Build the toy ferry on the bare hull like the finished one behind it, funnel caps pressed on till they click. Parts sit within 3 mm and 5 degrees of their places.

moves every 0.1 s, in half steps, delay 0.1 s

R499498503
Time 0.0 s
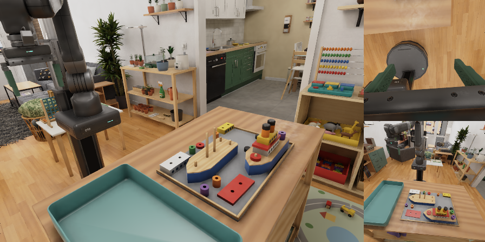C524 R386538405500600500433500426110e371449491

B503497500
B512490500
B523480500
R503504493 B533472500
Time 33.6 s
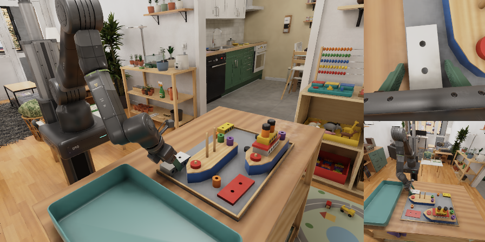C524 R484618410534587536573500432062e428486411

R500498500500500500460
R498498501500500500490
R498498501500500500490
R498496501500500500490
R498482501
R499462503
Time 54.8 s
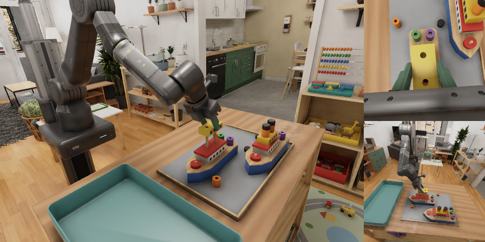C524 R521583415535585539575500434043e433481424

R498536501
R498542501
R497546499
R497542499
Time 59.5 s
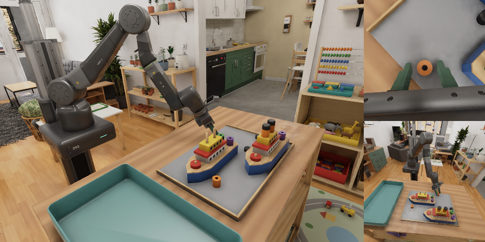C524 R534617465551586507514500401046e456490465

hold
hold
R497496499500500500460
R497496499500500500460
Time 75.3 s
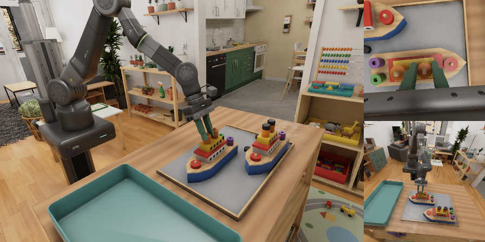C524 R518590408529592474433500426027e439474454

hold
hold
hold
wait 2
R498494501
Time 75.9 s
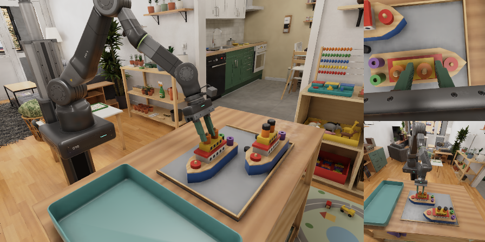C524 R518590408529592474433500426039e440474454

R498482501
R498468501
R498446501
R505434504500502500506
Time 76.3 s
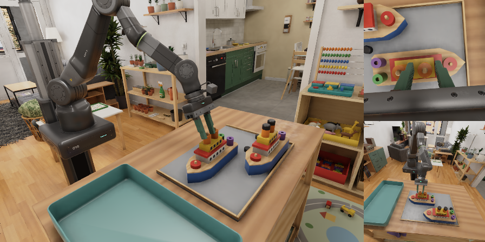C524 R518585408529592474433500426039e436471455

R527450520498506497500
R551478539495510496500
R566508548495512496500
R570528550494512494500
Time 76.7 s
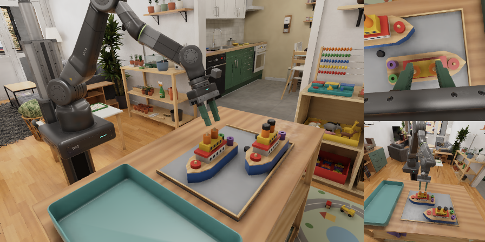C524 R526577414529591470429499430045e440473460

R568538551493512493500
R568540551493514493500
R567542550494514494500
R567542550494512494500
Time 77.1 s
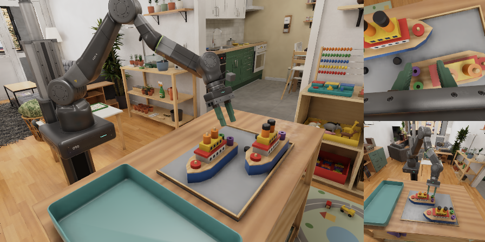C524 R542586425529588462422499437045e452486467

R565544549494510494500
R560550545494510494500
R545558533497508495500
R528562522498506497500
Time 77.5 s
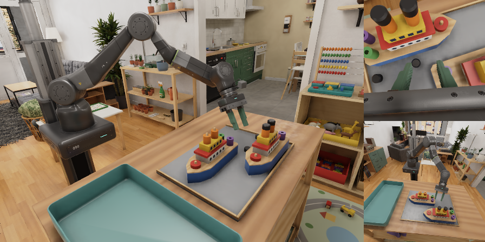C524 R557597435529585456417499444045e463502473

R512550511
R501536502499500498500
R496516498
hold
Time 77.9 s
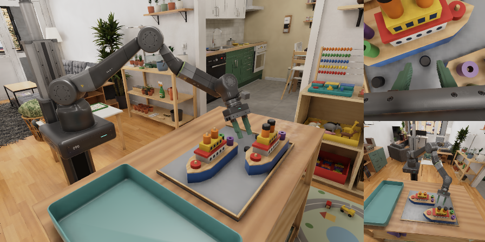C524 R559608437528584455416499446045e466508474

hold
hold
hold
R501512494
R507528488
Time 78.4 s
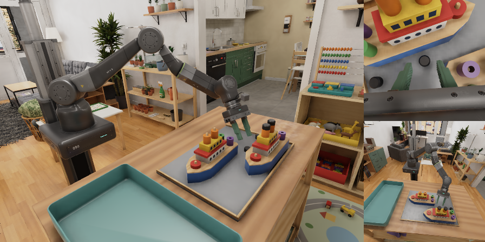C524 R559608437529584455416500446045e467509474

R509540485
R510544482
R507536486501498497500
R504524491
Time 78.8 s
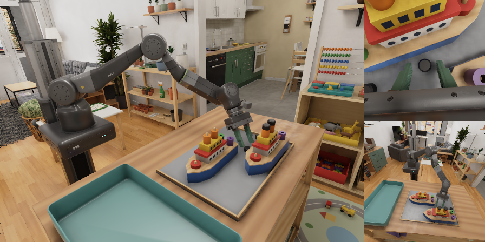C524 R562617434529584455416500446045e470517472

R500510496
hold
hold
R497496499500500500460
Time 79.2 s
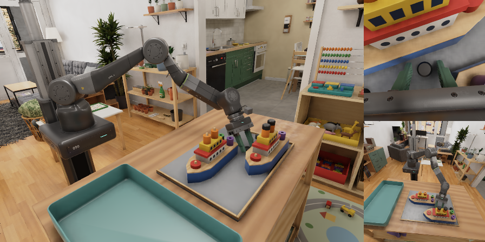C524 R562620433530584455416501445045e471518471

R497498499500500500460
R497498499500500500460
R498498501500500500467
hold
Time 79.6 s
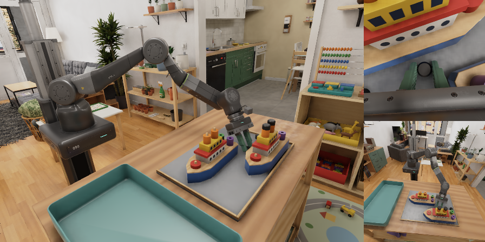C524 R562620433530584455416500445026e471518471

hold
R497494499
R497482499
R497466499
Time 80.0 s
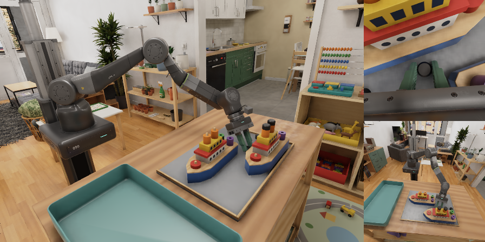C524 R563619433530584455416500445026e470517471

R496446498
R492430498
R479422492500494500500
R463424486500488500500
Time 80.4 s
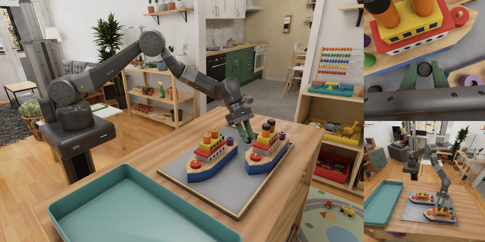C524 R561605432531584456417500444026e466507471

R447430477500484500500
R437438472500480500500
R428442470500476500500
R426444469500476500500
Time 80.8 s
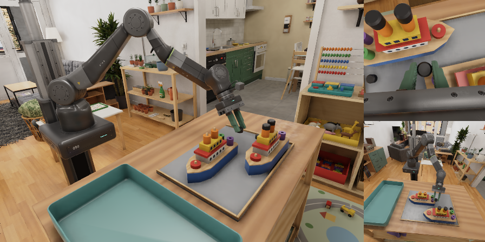C524 R548591426537584461427501432026e454487466

R424448470500474500500
R423450469500474500500
R426456469500476500500
R433466474499480503500
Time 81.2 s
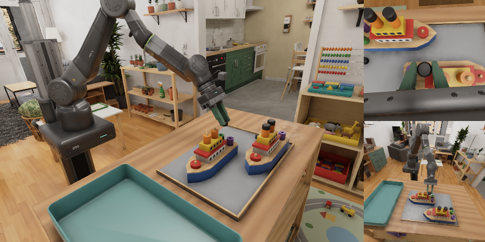C524 R531580420545584469442501419026e438472461

R459490484499488503500
R481512493500494500500
R494516499
hold
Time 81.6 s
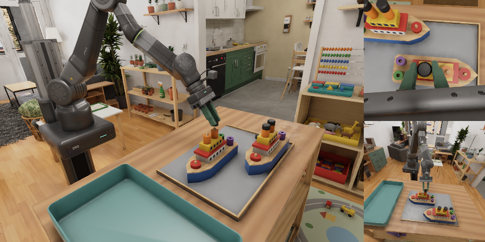C524 R526581417546584472447500415026e435470459

hold
hold
R497504499
R497508499
R497512499
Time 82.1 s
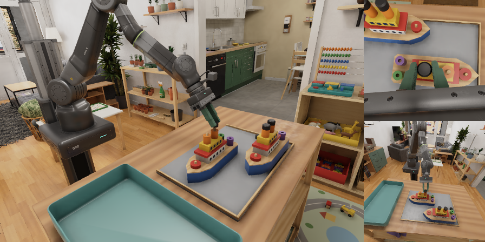C524 R526582417546584472447500415026e436470459

R497512499
R497510499
R498510501
R498512501
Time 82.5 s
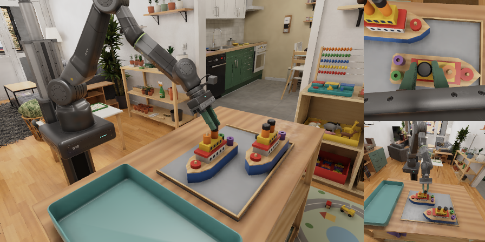C524 R526585417546584472447500415026e438472458

R499512498
R499516498
R499518498
hold
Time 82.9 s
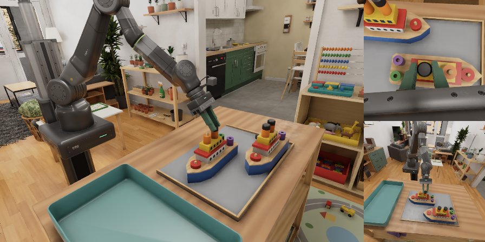C524 R526586417547584471447500415027e438472458

hold
R499508498
R497500499
R497496499
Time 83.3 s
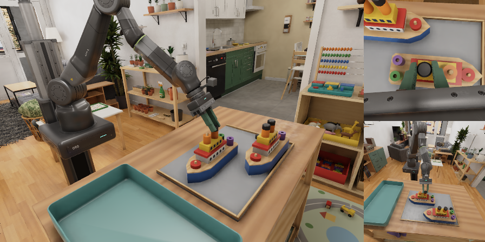C524 R526586417546584472447500415026e438472458

R498492501
hold
R498490501
R497490499501500497500
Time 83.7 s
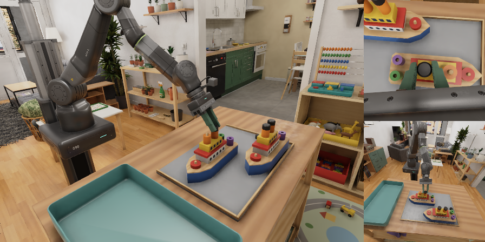C524 R526586417545585472447500415026e438472458

hold
hold
R497492502
R497498499
